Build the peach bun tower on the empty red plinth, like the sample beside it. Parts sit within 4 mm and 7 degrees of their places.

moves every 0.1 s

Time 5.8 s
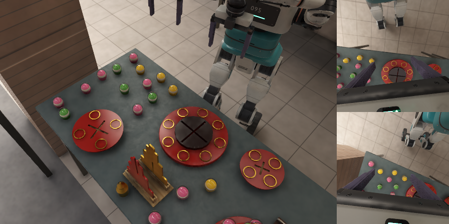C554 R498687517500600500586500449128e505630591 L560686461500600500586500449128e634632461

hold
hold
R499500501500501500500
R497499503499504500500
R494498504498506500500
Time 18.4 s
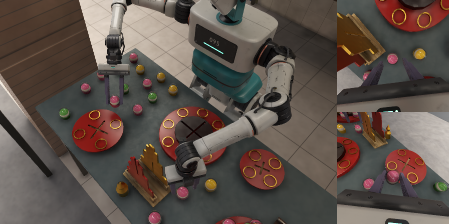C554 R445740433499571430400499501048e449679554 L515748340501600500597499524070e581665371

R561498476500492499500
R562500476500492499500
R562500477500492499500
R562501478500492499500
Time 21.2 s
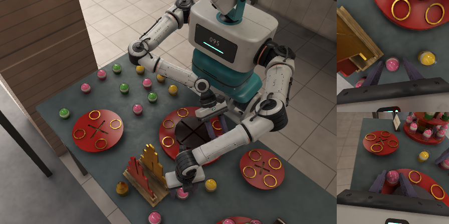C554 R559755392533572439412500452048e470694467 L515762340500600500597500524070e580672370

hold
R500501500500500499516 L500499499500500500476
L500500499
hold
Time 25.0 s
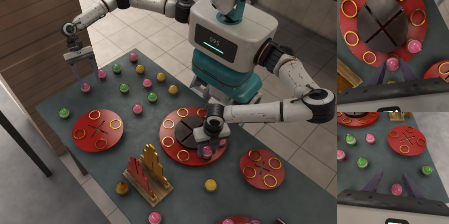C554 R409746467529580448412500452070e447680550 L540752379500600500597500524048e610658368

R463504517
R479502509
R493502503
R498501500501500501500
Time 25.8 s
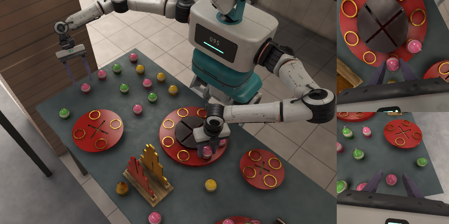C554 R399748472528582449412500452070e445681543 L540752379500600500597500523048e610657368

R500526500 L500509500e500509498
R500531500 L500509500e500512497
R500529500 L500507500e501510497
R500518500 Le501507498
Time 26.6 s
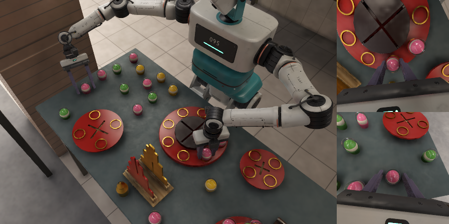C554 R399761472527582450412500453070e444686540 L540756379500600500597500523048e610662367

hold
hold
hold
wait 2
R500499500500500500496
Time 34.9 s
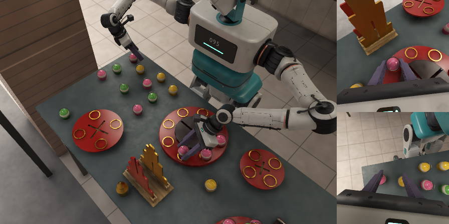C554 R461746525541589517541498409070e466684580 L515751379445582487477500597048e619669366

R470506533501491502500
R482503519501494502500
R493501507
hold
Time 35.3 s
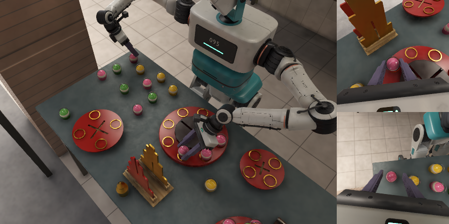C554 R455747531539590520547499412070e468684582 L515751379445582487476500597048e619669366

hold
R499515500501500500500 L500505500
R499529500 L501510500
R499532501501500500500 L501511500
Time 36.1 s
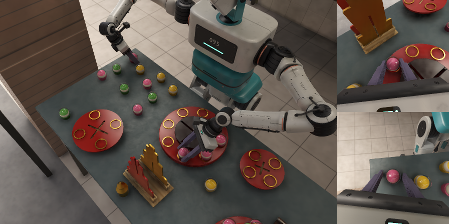C554 R455761532538590522548501413070e466684580 L515755379445582487476500597048e618671366

R500500500500501500476 L500500500500500500516
hold
R500500500500500500500
hold
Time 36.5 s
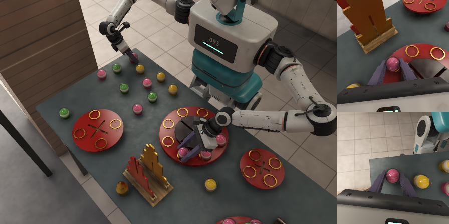C554 R455761532538590522548501412049e466684580 L515755379445582487476500597058e618671366

hold
hold
R500500500500500500496
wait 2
R503486498 L498485498500499500500
R508471493 L495469495500497500516e500481503
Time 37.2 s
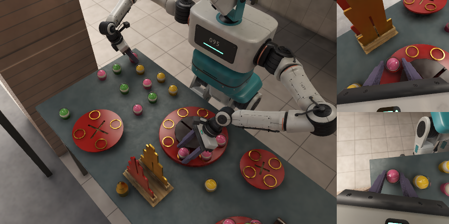C554 R455761532538590522548501412049e467684581 L515755379445582487476500597064e618670366

R521464482 L488458488500494499500
R534465471 L481452481501490497500
R541470463 L477449479502489497500
R544476458500500498500 L476449479501488497500e475472507
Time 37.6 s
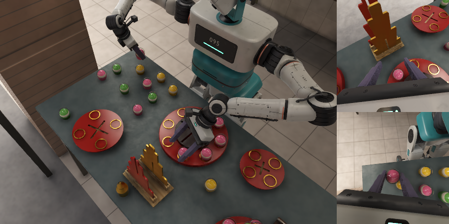C554 R466745522537590522548502412049e463682577 L508735373448584481465500594080e612659368

R544483454 L474450479501488497500e470472509
R544490453e471484456 L472451479501488497500e467476511
R544495451 L468455478501488498500e462481512
R544498451 L463461476501489498500e455485514
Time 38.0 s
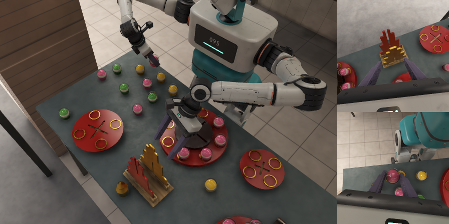C554 R488739499538590523549502413049e450675558 L494710362458587474447500585080e597648373

R544500451 L459471472501489498500
R542501451 L457481468501489499500
R543502451 L463488469500490500500
R544503450 L472492474499492500500
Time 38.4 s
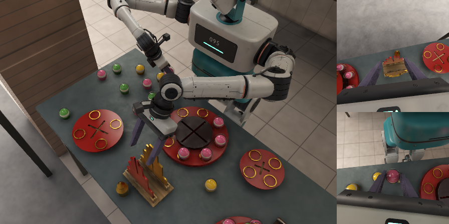C554 R504739481538590523549502413049e444670527 L478701352464589470435499576080e574648380

R545505450e507495429 L484496484
R545509450e515497430 L495499493499499501500
R544511450e521502433
R544513451e526504438
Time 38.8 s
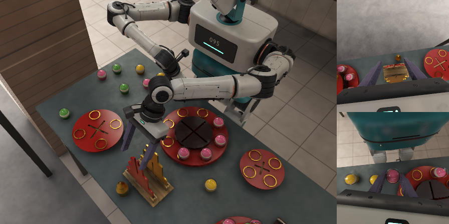C554 R523742459538590523549502413049e450669495 L472699347466589469431500573080e568649383

R543514452 L500501499
R540515454
R529517467
R516518482
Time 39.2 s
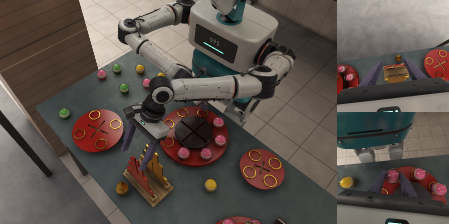C554 R542749439538590523549502413049e462673474 L473700346466588468431500573080e569650383

R506513492
hold
hold
hold
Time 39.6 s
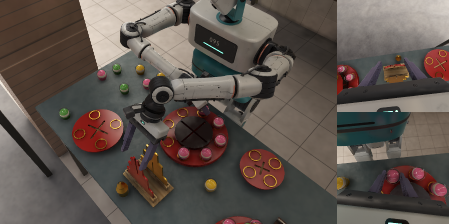C554 R543752437539590522548501412049e464675472 L472700346466588468431500573080e569650383

R501504500499500501500 L500511500
R501509500 L500523500
R501509500 L500535499500499500500
R500507500 L499539500
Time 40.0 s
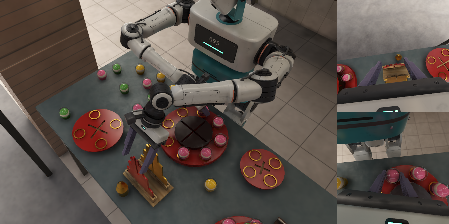C554 R544755437538590521548500412049e464676471 L472709346466588468431500572080e569653381

R500504500 L500535501
L500526500
L500513500
L500504500
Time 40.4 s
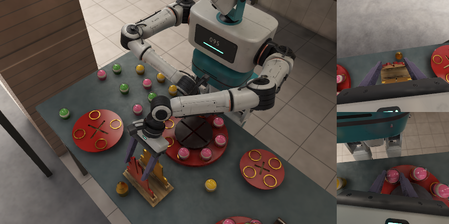C554 R544756437538590521548500412049e464677471 L472721346466588468431500572080e570657379

hold
R500500500500500500515 L500500500500500500465
hold
hold
hold
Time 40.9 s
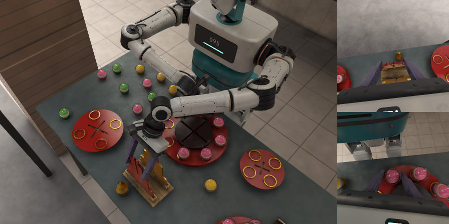C554 R544756437538590521548500412064e464677471 L472721346466588468431500572065e570657379

hold
hold
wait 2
R497485499500502499500 L500485500
R493471499500504499500 L499471502
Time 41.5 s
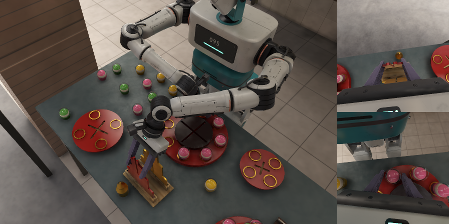C554 R544755437538590521548500412064e463676472 L472720346466588468431500572059e570657379

R482470503501508498500 L496468510499501501500
R471476508502512495506e474491535 L493473519498502502500e500482508
R460484520503514494500e466496553 L486478534496503503500
R455492531503514494500e466503564 L481481548495505505500
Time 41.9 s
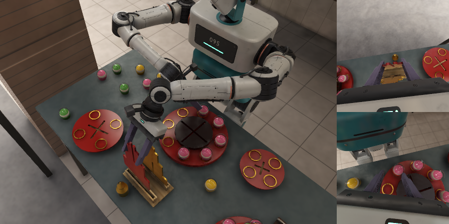C554 R531742441547587515531500405064e452672488 L469706355462586466433500574059e569649383

R453496536502514494500e471507572 L480483556496506505500
R453498536502515494500e479508576 L483483556497505504500
R453500536502515494500e488509578 L493485555498503503500
R453503536501514494500e497512576 L506488553
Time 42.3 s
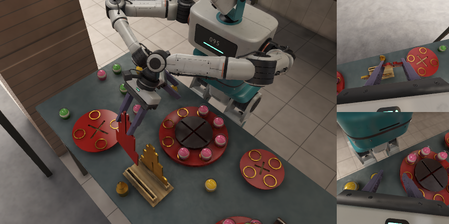C554 R513741455557582506511500401070e443675522 L462700377455582464438500579059e567641390

R454505535501514494500e505512572 L526493546502499498500
R453507535501514494500e512509567 L543497538504498496500
R453509535500514495500 L554501527504497496500
R454509533500514495500 L559504520503496496500
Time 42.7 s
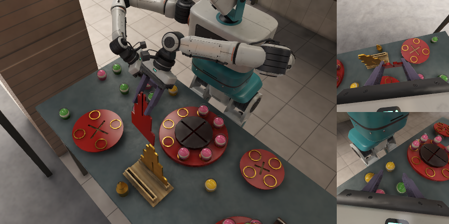C554 R489744472565575490486499401070e448680553 L479697397458584465436499577059e576633390

R461509529500512496500 L560506516503496496500
R470507522500509497500 L561509512503497496500
R483504511501505499500 L562511509503497496500e541494490
L561512509503497497500
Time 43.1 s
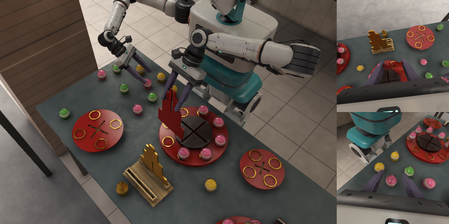C554 R477746482567572480471499404070e454682566 L503700403462586466433500574059e594630386

R499501500 L558514508
L551516506501498498500
R500500500 L532519503
L513520501501499498500
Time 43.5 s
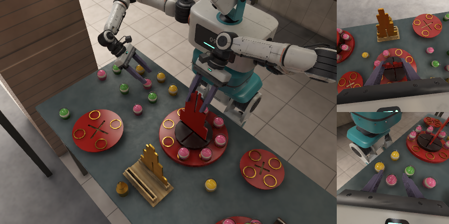C554 R476746482566572480471500404070e454682565 L527708406465588467431499572059e608631382

L503513500
L501505500
hold
hold
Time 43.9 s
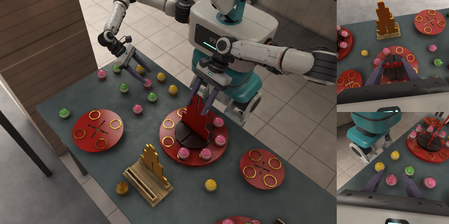C554 R476746482566572480471500404070e454682565 L528711406466588467430500572059e607632382

L499500500
R500502500 L499502501500501500500
R501514500 L499507501
R502527500 L500511500
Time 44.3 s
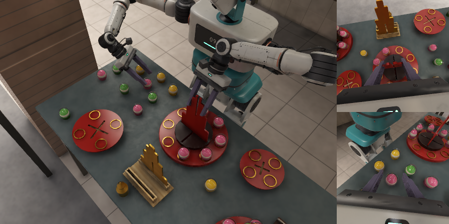C554 R476749482566572480471500404070e454682565 L528713406466588468431500572059e606633381

R503531500500499499500 L500512500e496500500
R503529499 L500511500
R502518500 L500506500
hold
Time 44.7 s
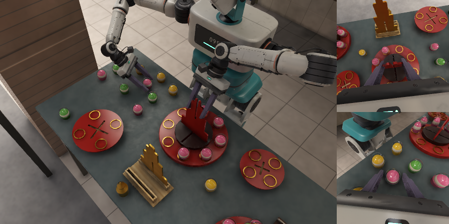C554 R478761482567572481472501404070e452684561 L527717406466588468431500572059e604633381

hold
hold
R499500499500500500476 L500500500500500500519
hold
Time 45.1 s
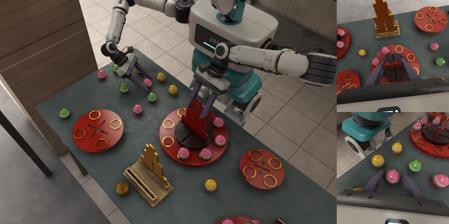C554 R477761482567572481472500404068e452684562 L528717406466588468431500573059e604633381

hold
hold
hold
hold
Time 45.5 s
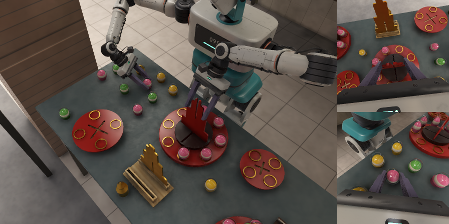C554 R477761482567572481472500404048e452684561 L528717406466588468431500573078e604633381

hold
hold
R503487498499501500500 L497489497
R508475495 L492479491
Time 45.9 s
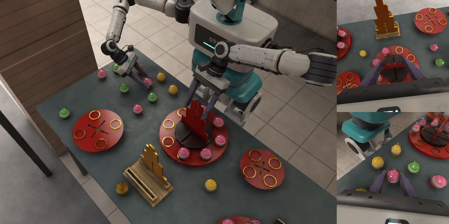C554 R478757481567572480471500404048e453684562 L526714405466588468431500572078e605633381

R520470486500503500500 L481479478499500501500
R532470476500505499500 L469484465498500502500
R538474467500506499500 L462487457497500503500e492506496
R539479462500506499500e488493477 L459487454497500503500e488505497
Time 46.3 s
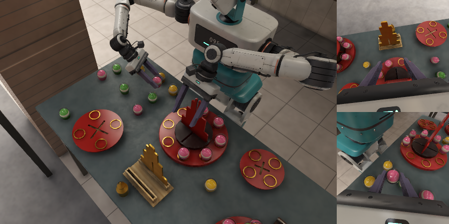C554 R493745469565572475464500407048e452682561 L512707389463586465431500572078e604635380

R539487458500506499500 L458487453497500503500e484506497
R538496455499507499500 L458488452497500503500e481508497
R537503454499508499500 L458489452497500503500e478509497
R537507454500508500500 L459489455497500503500e476509499
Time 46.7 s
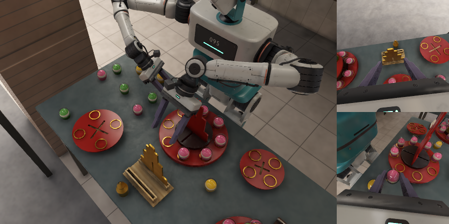C554 R509743449562572469455500411048e445680544 L494701368461584462431500572078e595639378

R536509456500507500500 L466491462497500503500e479508500
R531511461499506500500 L474494471e484507500
R520515474499504500500 L485495485498501502500
R509517487
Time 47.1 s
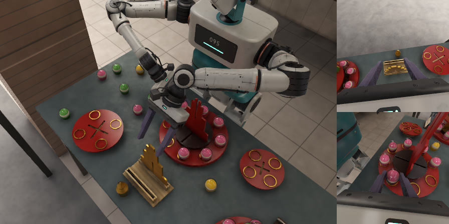C554 R521749435560572465449500414048e443679522 L485699358459582461431500573078e587641378

R503512496 L499499501499500501500
R500505499500501501500
hold
hold
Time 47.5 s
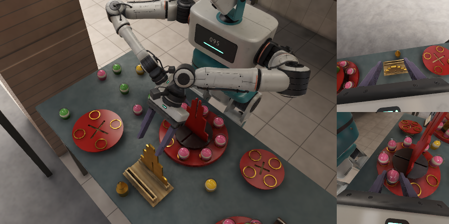C554 R521751435559572464448500414048e443680520 L484699358458582460431500573078e587641378

hold
hold
R500505500 L500512500
R499509500 L500524500
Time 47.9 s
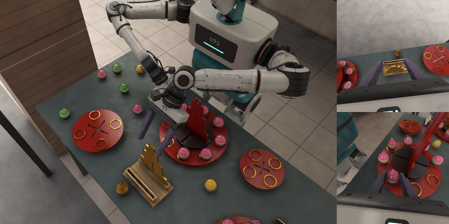C554 R521753435559572464448500415048e443680519 L484703358458582460431500573078e587642378

R499509500 L500535500
R500507500 L500541500
L500536500
R500501500 L501526500
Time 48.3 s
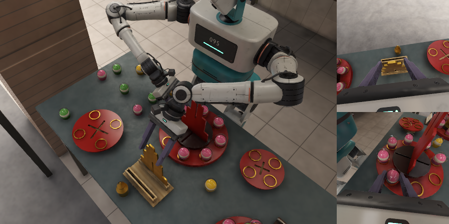C554 R521755435559572464448500414048e443682519 L484717358458582460431500572078e586648375

L501514501
hold
hold
R500500500500500500516 L500499500501500500467
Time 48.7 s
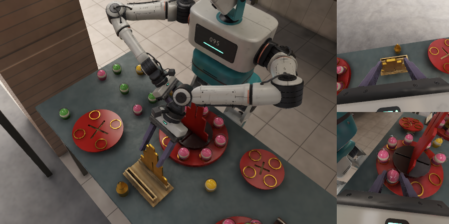C554 R521755435559572464448500415048e443682519 L485721358458582460431500573078e586649375

hold
hold
hold
hold
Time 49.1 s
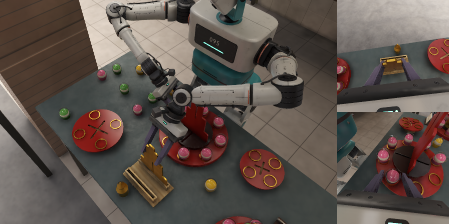C554 R521755435559572464448500415064e443682519 L485720358458582461431499573059e586650375

hold
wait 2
R497490502 L500483499e501491504
R490481506 L501466501500501500500e506484506
R474482516 L506457511499508500500
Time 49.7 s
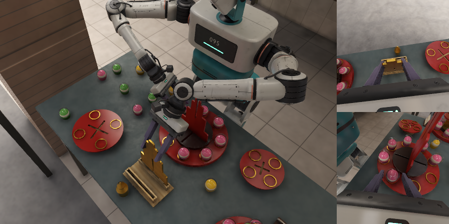C554 R518750437559572464448500414064e443680522 L485711359457582462433500574059e587646376

R459487525500500501506 L512457520499516501500
R451490531501500501500 L517458528500522501500
R449491534501500501500 L521459534500526502500
R447492534501500502500 L522461536499528503500
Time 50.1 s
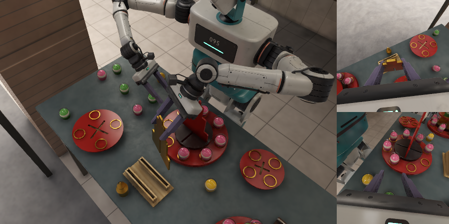C554 R496745451558573464448499415070e446681546 L493692372444580478463499593059e603643374

R446493534502500502500 L523461536499528503500
R446494533e512497529 L524461536500528503500e518504499
R445495531502499502500 L525462537500529503500e526507499
R443497531502500503500 L526463537500529504500e523507500
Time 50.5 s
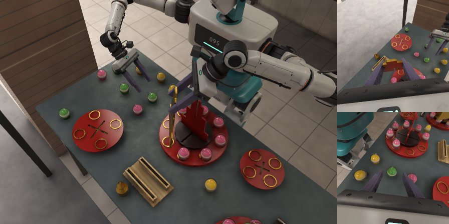C554 R471742465556575465448499415070e451680560 L504675388436577503505500600059e616646373

R443498530502500503500 L527462537501529504500e516507499
R443499530502500502500 L529463537502529503500e510506499
R443501531502500502500 L531466535501529502500e504503499
R444504532502500503500 L532467531499530498500e491494501
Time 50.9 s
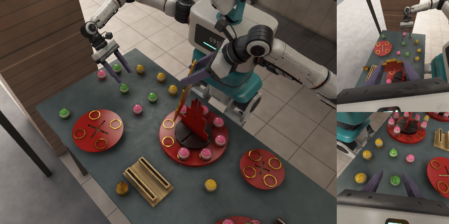C554 R447742479553578466447499415070e453680563 L518659403441575531547500588059e622648373

R444507532503500504500 L531469525497529493500
R444511532503500503500 L523479517496523493500
R446511530502499503500 L514491509496515495500
R456509526502499503500 L507504503498508497500
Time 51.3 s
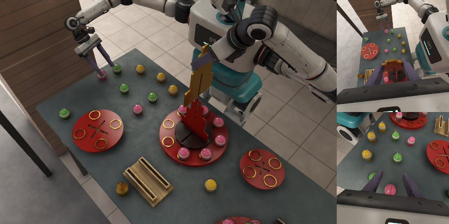C554 R423745493551580468448499415070e450681558 L527652410460581542571500570059e614643375

R467507519502500503500 L503512501499503498500
R481505511 L501510500
L500504500500500500500
hold
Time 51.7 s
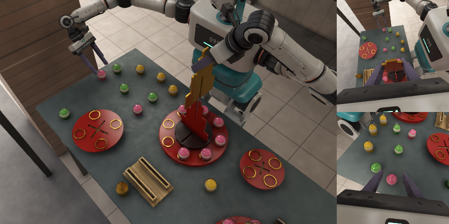C554 R417747497549581469448499415070e448681554 L527655410461582542572499569059e614644374

hold
L500501500
L500503500500501500500
L500510500
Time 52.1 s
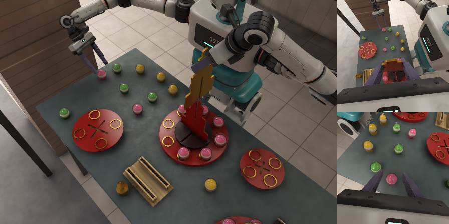C554 R417747497549582470448499415070e448681554 L527656410461582542573499568059e614645374

L500518500
L500527500
L500535500e513515495
L500539500
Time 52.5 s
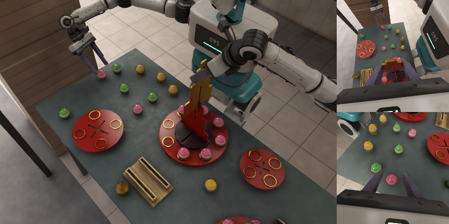C554 R417747497549582470448500415070e448681554 L527668410461582542573499568059e618650371

L500539500
L501537500
L501534500
L500527500
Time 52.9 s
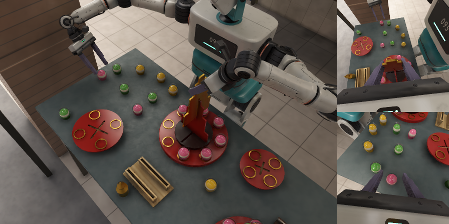C554 R417747497549582470448499415070e448681554 L528686410461582542573499568059e622658369

L500518500
L500509500
hold
hold
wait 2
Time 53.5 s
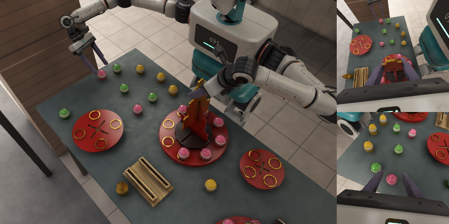C554 R417747497549582470448500415070e448681554 L527690410461582542573499568059e623660369

L500514500e505503500
L500530500e508509499
L500538499e508514498
R500502500e500498497 L500540499
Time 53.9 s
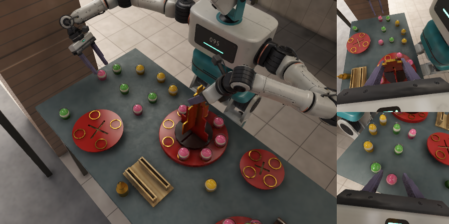C554 R417747497549582470448500415070e448681554 L527701410461582542573499568059e625663368

R499514500e498501495 L501536500
R499526499501500500500e498505493 L501530500
R500532500e497508492 L500523500
R500529500 L500517500
